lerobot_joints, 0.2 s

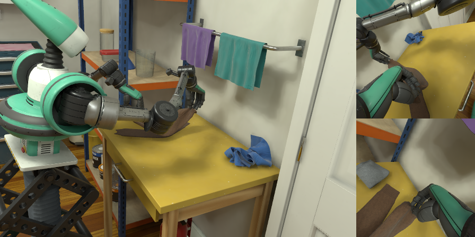R joints 81 16 -55 68 50 -75 20, 670 -38 994, 0 0 -100, 93 36 0, 0, tips 16 44 122, 21 56 125, 5 54 124, -12 51 122, -28 53 110. L joints 69 34 -59 136 52 -94 50, 369 -4 994, 1 0 -100, -82 57 -1, 0, tips 16 -44 122, 21 -58 125, 4 -56 124, -13 -54 122, -28 -55 109. Torso joints 238. Base. Camera -272 -1127 1515, 58 72 -38, 80 -60 7
{"right_j1.pos": 80.8, "right_j2.pos": 16.2, "right_j3.pos": -55.1, "right_j4.pos": 68.2, "right_j5.pos": 49.8, "right_j6.pos": -75.3, "right_j7.pos": 20.3, "right_grip.pos": 0, "right_thumb_x.pos": 15.7, "right_thumb_y.pos": 44.1, "right_thumb_z.pos": 122.1, "right_index_x.pos": 21.5, "right_index_y.pos": 55.9, "right_index_z.pos": 125.2, "right_middle_x.pos": 4.6, "right_middle_y.pos": 54.3, "right_middle_z.pos": 124.3, "right_ring_x.pos": -12.4, "right_ring_y.pos": 50.5, "right_ring_z.pos": 122.0, "right_little_x.pos": -27.6, "right_little_y.pos": 52.9, "right_little_z.pos": 109.6, "left_j1.pos": 69.0, "left_j2.pos": 34.4, "left_j3.pos": -58.7, "left_j4.pos": 136.1, "left_j5.pos": 51.5, "left_j6.pos": -93.9, "left_j7.pos": 49.9, "left_grip.pos": 0, "left_thumb_x.pos": 15.8, "left_thumb_y.pos": -43.6, "left_thumb_z.pos": 121.8, "left_index_x.pos": 21.0, "left_index_y.pos": -57.7, "left_index_z.pos": 125.0, "left_middle_x.pos": 3.9, "left_middle_y.pos": -56.2, "left_middle_z.pos": 123.9, "left_ring_x.pos": -12.7, "left_ring_y.pos": -53.6, "left_ring_z.pos": 121.8, "left_little_x.pos": -27.5, "left_little_y.pos": -55.4, "left_little_z.pos": 109.4, "t1.pos": 238.2, "forward.pos": 0.0, "left.pos": 0.0, "turn_left.pos": 0.0}

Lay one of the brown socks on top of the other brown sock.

{"right_j1.pos": 80.9, "right_j2.pos": 13.1, "right_j3.pos": -56.0, "right_j4.pos": 65.4, "right_j5.pos": 48.3, "right_j6.pos": -74.0, "right_j7.pos": 21.2, "right_grip.pos": 0, "right_thumb_x.pos": 16.7, "right_thumb_y.pos": 54.3, "right_thumb_z.pos": 118.0, "right_index_x.pos": 20.6, "right_index_y.pos": 47.1, "right_index_z.pos": 122.0, "right_middle_x.pos": 4.7, "right_middle_y.pos": 51.9, "right_middle_z.pos": 123.3, "right_ring_x.pos": -12.4, "right_ring_y.pos": 50.5, "right_ring_z.pos": 122.0, "right_little_x.pos": -27.5, "right_little_y.pos": 52.8, "right_little_z.pos": 109.6, "left_j1.pos": 66.7, "left_j2.pos": 39.2, "left_j3.pos": -57.2, "left_j4.pos": 137.7, "left_j5.pos": 52.2, "left_j6.pos": -91.4, "left_j7.pos": 47.6, "left_grip.pos": 0, "left_thumb_x.pos": 16.8, "left_thumb_y.pos": -52.3, "left_thumb_z.pos": 118.4, "left_index_x.pos": 20.4, "left_index_y.pos": -49.6, "left_index_z.pos": 122.0, "left_middle_x.pos": 4.0, "left_middle_y.pos": -53.9, "left_middle_z.pos": 122.9, "left_ring_x.pos": -12.7, "left_ring_y.pos": -54.1, "left_ring_z.pos": 121.8, "left_little_x.pos": -27.5, "left_little_y.pos": -55.4, "left_little_z.pos": 109.4, "t1.pos": 238.2, "forward.pos": 0.0, "left.pos": 0.0, "turn_left.pos": 0.0}
